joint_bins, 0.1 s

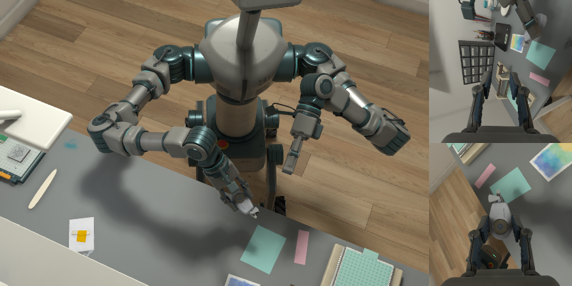R joints 125 32 -69 97 -83 82 39, 605 -34 138, 27 47 -84, 53 -80 -28, 41. L joints 114 33 -42 124 -122 96 -34, 576 84 250, 82 -36 -45, -45 9 -89, 34. Torso joints 68. Base. Camera 1230 -123 1361, -55 2 -84, 2 100 0

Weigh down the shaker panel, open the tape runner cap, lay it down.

133 119 118 127 117 128 147 84 127 135 136 121 137 127 125 90 128 128 128 128
